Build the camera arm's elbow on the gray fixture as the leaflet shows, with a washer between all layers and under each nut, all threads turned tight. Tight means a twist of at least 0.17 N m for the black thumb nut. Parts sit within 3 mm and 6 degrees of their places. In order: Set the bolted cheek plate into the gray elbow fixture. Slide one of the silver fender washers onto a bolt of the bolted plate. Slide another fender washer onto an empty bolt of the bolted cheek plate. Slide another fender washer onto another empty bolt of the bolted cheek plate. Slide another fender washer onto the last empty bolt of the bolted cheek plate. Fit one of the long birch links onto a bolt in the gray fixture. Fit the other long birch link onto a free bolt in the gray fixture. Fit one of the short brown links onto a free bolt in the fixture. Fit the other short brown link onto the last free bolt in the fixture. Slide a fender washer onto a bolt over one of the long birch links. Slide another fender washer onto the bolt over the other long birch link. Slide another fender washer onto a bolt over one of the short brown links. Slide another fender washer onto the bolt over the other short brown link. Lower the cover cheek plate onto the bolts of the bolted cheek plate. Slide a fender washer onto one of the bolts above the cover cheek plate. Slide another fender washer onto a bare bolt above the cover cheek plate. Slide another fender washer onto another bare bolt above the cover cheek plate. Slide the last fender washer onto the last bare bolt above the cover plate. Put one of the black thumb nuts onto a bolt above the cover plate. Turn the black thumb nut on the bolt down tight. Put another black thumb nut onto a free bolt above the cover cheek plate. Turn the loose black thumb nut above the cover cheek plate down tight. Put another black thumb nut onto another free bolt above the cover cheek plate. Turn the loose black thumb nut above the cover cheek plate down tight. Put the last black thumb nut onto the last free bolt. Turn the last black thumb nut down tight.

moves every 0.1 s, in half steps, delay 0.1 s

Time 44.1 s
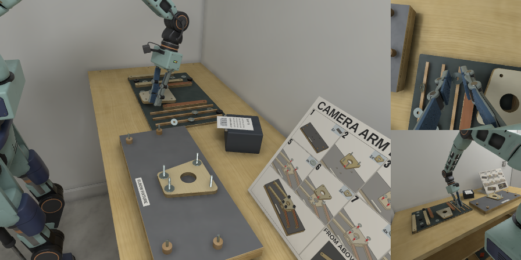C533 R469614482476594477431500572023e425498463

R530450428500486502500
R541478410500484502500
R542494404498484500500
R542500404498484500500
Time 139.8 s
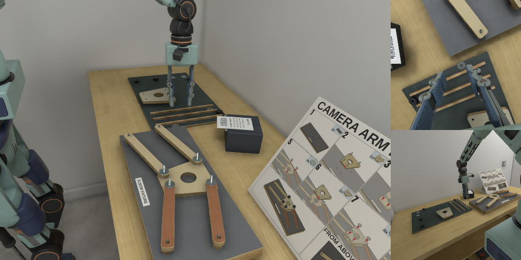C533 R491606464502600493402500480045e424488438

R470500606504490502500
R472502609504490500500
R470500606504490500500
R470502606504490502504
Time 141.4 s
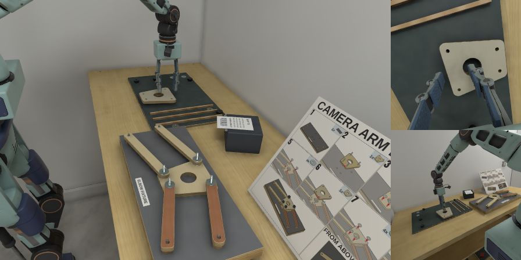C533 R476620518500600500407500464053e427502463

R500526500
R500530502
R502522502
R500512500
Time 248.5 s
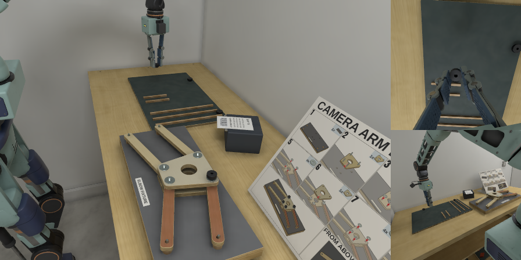C533 R463602538500600500575500566023e405493485

R518500403500462500500
R518500405498462500500
R518500405498464502500
R518500403500464502500
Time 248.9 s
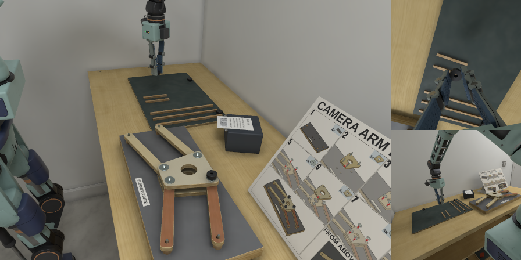C533 R467602516501600500553499585023e407485472

R518500403500462500500
R518500401500462500500
R516500405500464500500
R518500405498464502500
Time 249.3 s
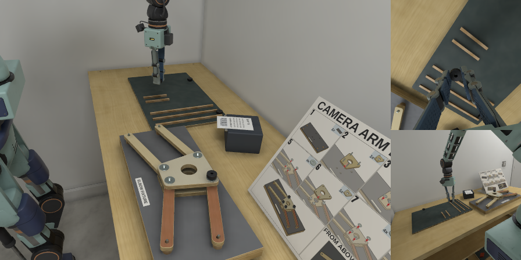C533 R471602495500600501528499596023e409480460

R518498403498462500500
R518500403500462500500
R516500403500462500500
R518500403500464500500
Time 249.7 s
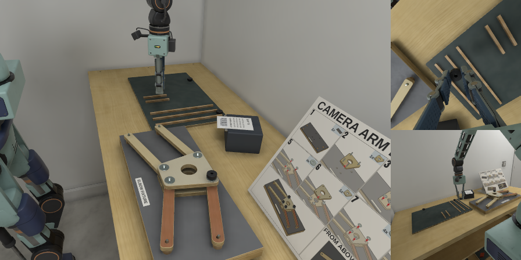C533 R474602474500600500500500600023e411477448

R518500405498464500500
R518500405498462500500
R518500405500462500500
R518502403500462500500
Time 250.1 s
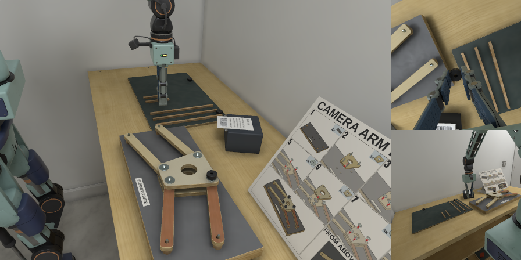C533 R478602453500600500472500596023e412476437

R518502401500464500500
R518500403500464500500
R518500405500462500500
R516500403498462500500
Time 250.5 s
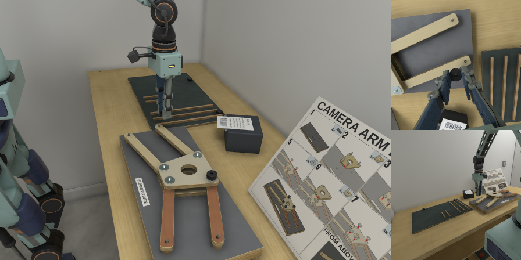C533 R482602432500600500447500585023e413478425

R516500405500464500500
R518500403500464498500
R518500403500462498500e504520438
R518500403498462500500
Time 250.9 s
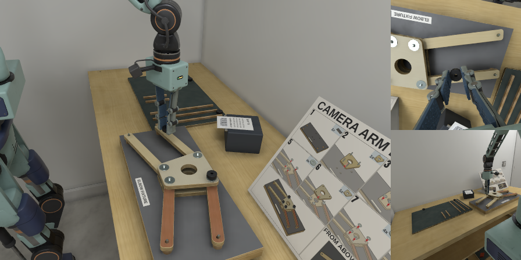C533 R485602411500600500426500567023e414481414

R518500401498462500500
R518502405500464500500
R515506409500466498500
R515512417500468498500
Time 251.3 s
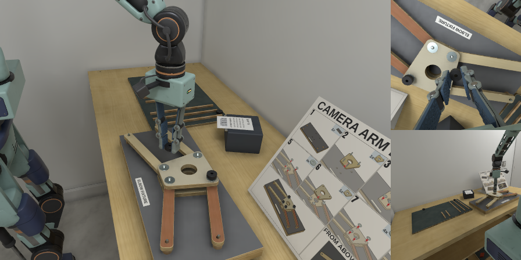C533 R489602390499600500410500543023e416486401

R509520448500478500500
R505524478
R502518496498498498500
R500508500
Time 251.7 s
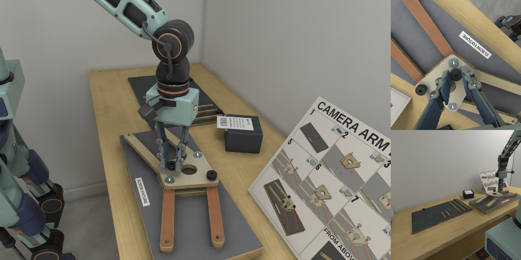C533 R491606378499600501404499528023e417493394

hold
hold
R500500500500500502500
hold
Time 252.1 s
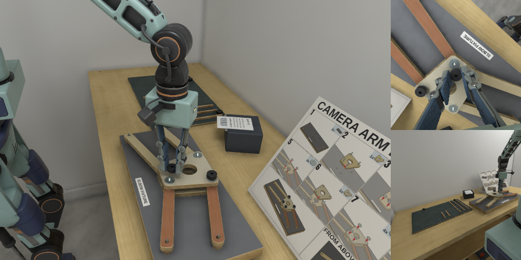C533 R491607378501600500404501528023e417492394

hold
R496504492
R495506484
R493508482
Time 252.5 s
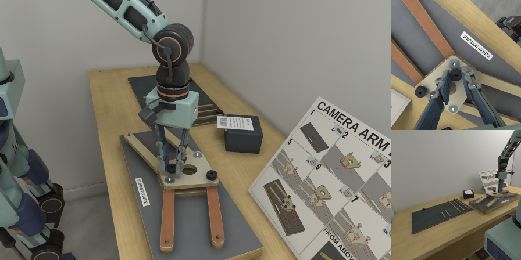C533 R491607377500600500404500528023e417493394

R495506486
R496506494
R500506498
R500506500
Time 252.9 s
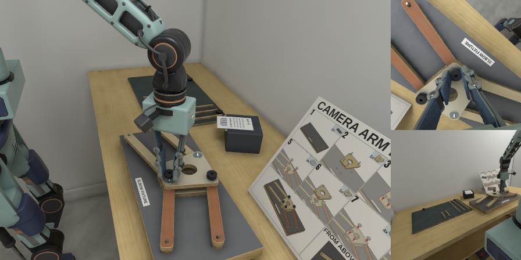C533 R490609374500600500404500528023e417494392

R500506500
hold
R500504502
hold
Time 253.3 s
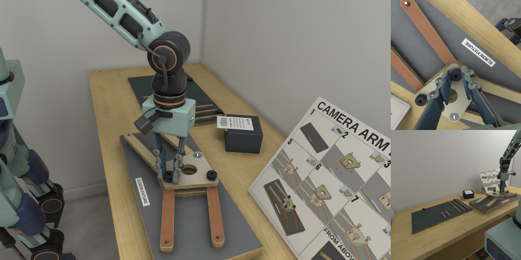C533 R490610374500600500404500528023e417494392

hold
R500504500500544500500
R500504502500586500500
R500504502500604500500
R500504502500604500500
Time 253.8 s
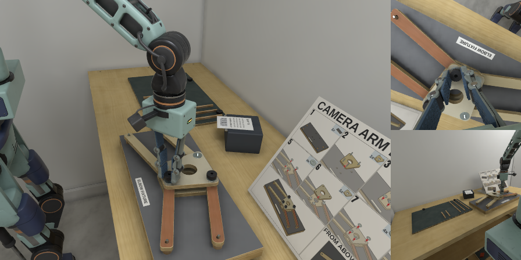C533 R490610374500600500417500556023e418493394

R500504500500604502500
R500504500500604502500
R500504500500606500500
R500504500500604500500
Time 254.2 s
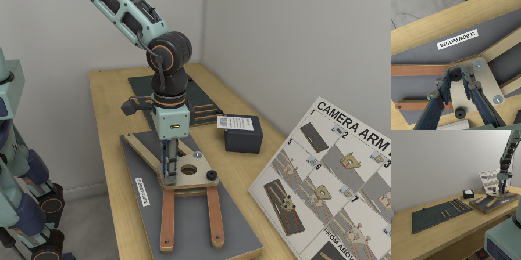C533 R490610374500600500480500598023e421493401

R500504500500604502500
R500504500500606502500
R500504500500606502500
R500504500500606502500
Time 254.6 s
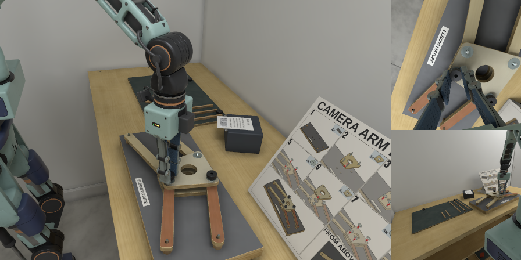C533 R490610374500600500554500584023e424493407

R500504500498604502500
R500504500498606502500
R500504500498606502500
R500504498500606502500
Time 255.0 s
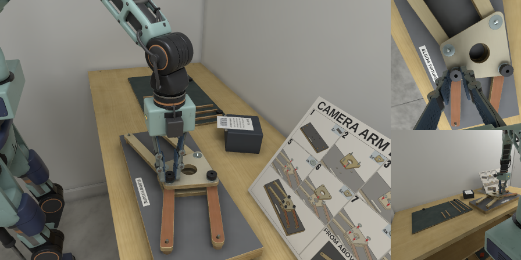C533 R490610374500600500598500522023e427494413

R500504498500604502500
R498504498500598502500
R498504498498562502500
R498504498500524502500
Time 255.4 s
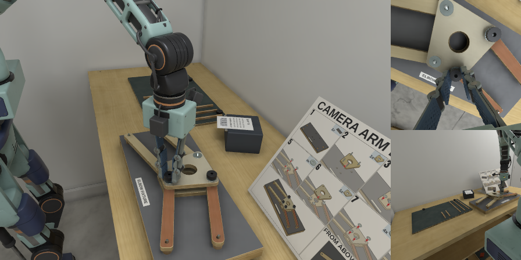C533 R490610374501600501586500449023e429496419

hold
hold
R498504500500456500510
R498504500500410500507
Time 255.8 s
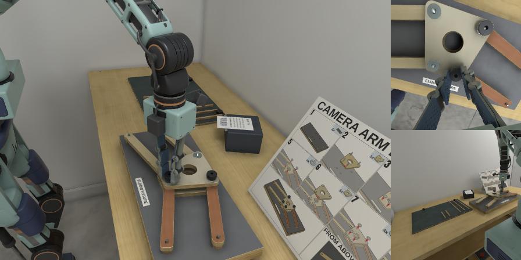C533 R490610374501600500580500440023e430496420

R500502500500392500500e486490463
R502498498500390500500
R500498498500392500500
R500500500500390500500
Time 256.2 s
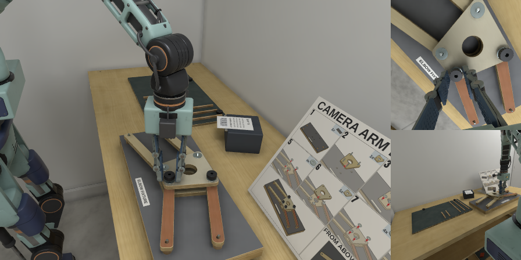C533 R490610374500600500600500510030e427494414

R500500502502390500500
R500500500502392500500
R500500500500390500500
R500500500500390498500
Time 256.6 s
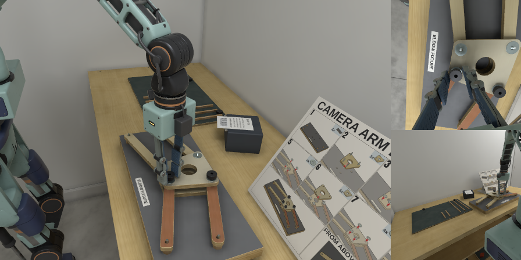C533 R490610374500600500561500579030e424493407

R500500500502392500500
R500500498500392500500
R500500500500390500500
R500500502500392500500
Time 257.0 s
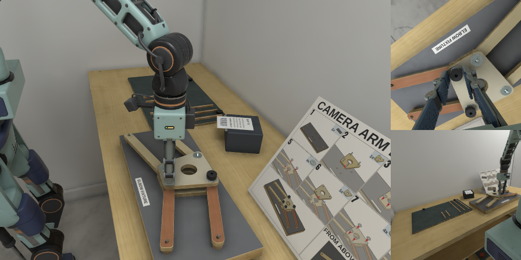C533 R490611374500600500483500599030e421493401

R500500500502392500500
R500500500502392500500
R500500498500390498500
R500500500500390498500
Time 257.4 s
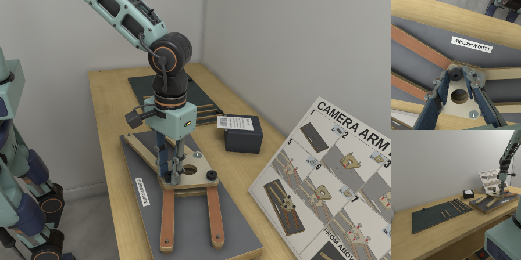C533 R490610374499600500417499555030e419494394

R500500500500392500500
R500500500500408500486
R500500500500484500500
R500500500500564500500
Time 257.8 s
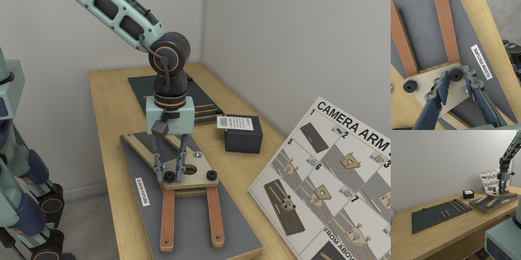C533 R490610374500600500402500481029e416495388

R500500502500604500500
R500500502500612500500
R500500502500612500492
R502500502500612500500
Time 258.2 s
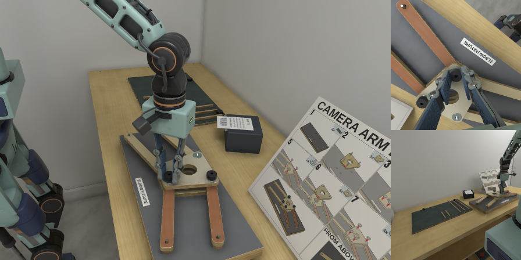C533 R490611374500600500409500542023e418494393

R502500502500612500500e511498525
R502500500500612502500
R500502500500610502500
R500502500500612500500
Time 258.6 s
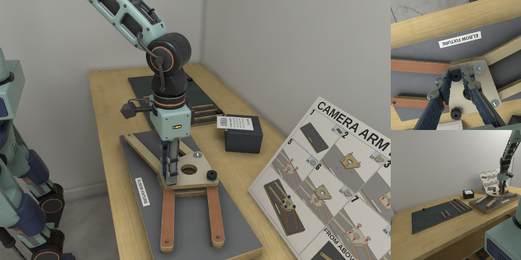C533 R490610374500600500471500596023e421493399

R500502500500612500500
R502502500500610502500
R502502500498612502500
R500502500498612502500
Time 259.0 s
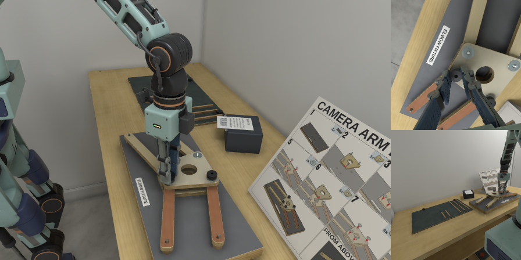C533 R490610374500600501552499586023e424493406

R500502498498610500500
R500502498498610502500
R500502498500612502500
R500502498498612502500
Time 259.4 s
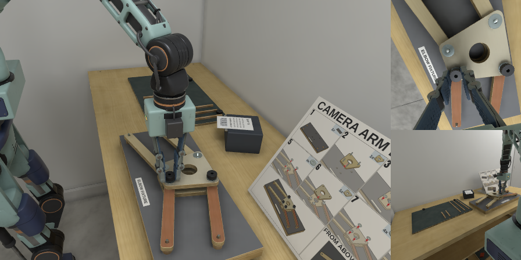C533 R490611374500600500598500520022e427494413

R500502498498610502500
R500502498498612502500
R500502498500612502500
R498502500500604500500
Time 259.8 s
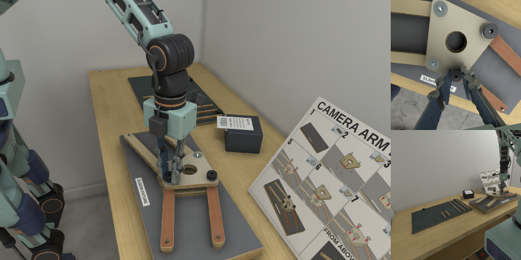C533 R490611374500600500580500440022e430496420

R498502500498564500500
hold
R498502500500504502500
hold
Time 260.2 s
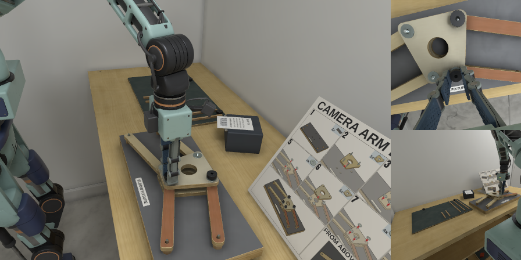C533 R490611374501600500542500409022e431498424

hold
R498500500500452500510
R498500500500406500508
R500500500500390500500
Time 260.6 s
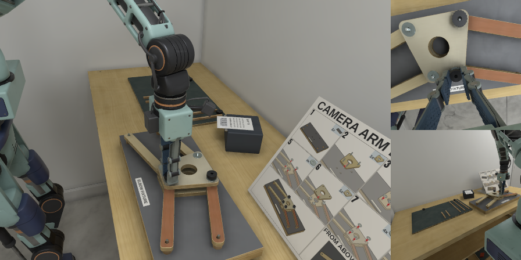C533 R490611374500600500553500415023e431498423

R502500500500390500500
R502500500502390500500
R500498500502392500500
R500498500500390500500
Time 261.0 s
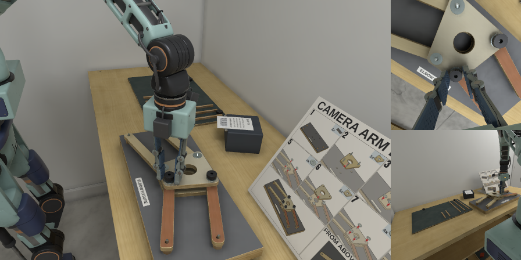C533 R490611374500600500598500481031e428495416

R500500500500392498500
R500500500502390498500
R498500500502390500500
R500500500500392500500
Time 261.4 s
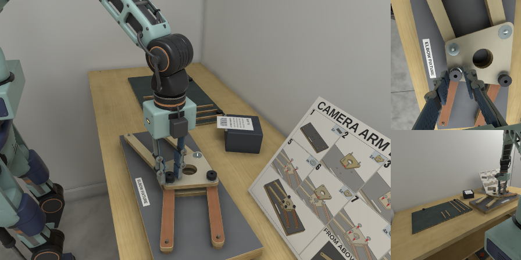C533 R490611374500600500580500560031e425493410

R500500500500390500500
R500500500500390500500
R500500500500390500500
R500500500502392500500
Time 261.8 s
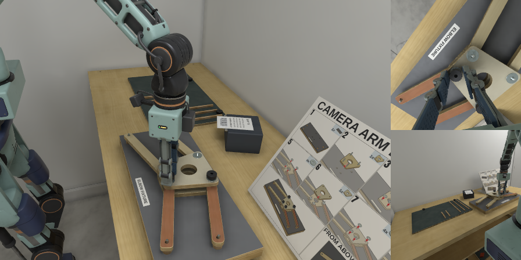C533 R490611374500600500510500599031e422493404

R500500500502390500500
R500500500500390498500
R500500500500392498500e484504463
R500500500500390500500
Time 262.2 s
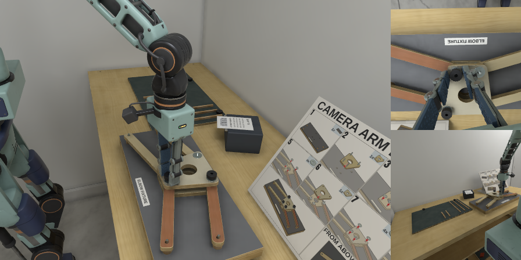C533 R490611374500600500434500575031e420493397

R500500498500390500500
R500500500500390500500
R500500502500404500485
R500500500502484500500
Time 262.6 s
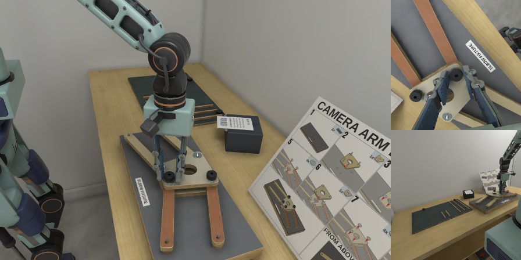C533 R490611374500600500400500502031e417495390

R500500500500566500500
R500500500500604500500
R500500500500610500500
R500500500500612500500
